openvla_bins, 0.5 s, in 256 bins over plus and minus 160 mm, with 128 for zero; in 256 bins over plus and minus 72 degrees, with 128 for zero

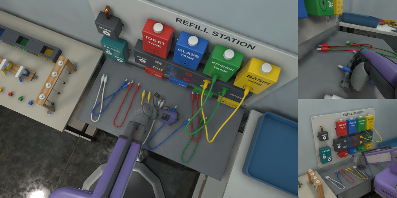R 130 62 1307, 26 -19 95, 86 49 -14, 1, tips 18 33 104, 19 61 104, 6 36 87, -8 31 78, -18 32 70. Base. Camera 2017, -1 -25 -97

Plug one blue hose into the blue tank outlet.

128 128 128 128 128 128 0 131 147 116 132 111 115 128 126 125 128 127 125 129 127 124 128 128 128
